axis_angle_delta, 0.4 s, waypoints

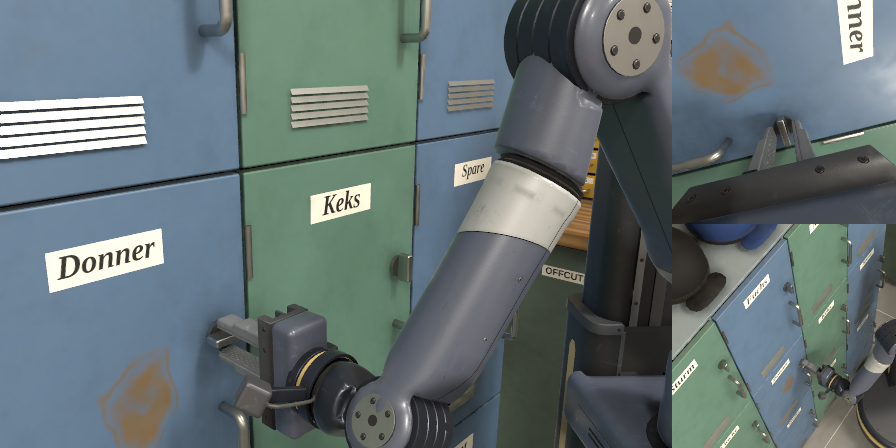R 39 -540 1030, -72 -70 0, 1 -1 100, 25. Camera 643 -449 1316, -97 3 -26, 3 100 0

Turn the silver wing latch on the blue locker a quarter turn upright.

position: -0.3 -0.3 0.0; rotation: -0.06 -0.20 0.98 0.3; gripper: 0.0
